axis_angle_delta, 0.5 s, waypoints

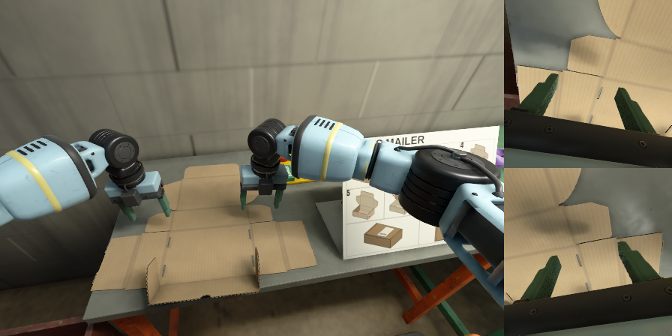R 590 -109 75, -2 7 -100, -6 -100 -7, 80. L 608 183 75, -2 -7 -100, -6 -100 7, 80. Base. Head -10 40. Camera 183 -15 552, 75 -13 -64, -17 -98 0

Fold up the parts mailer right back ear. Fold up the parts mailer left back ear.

right position: 2.0 -0.3 -3.7; rotation: -0.02 -0.99 -0.12 1.2
left position: 2.1 0.0 -3.7; rotation: -0.20 -0.96 0.21 0.7
base: 0.0 0.0 0.0
head: 0.2 0.0
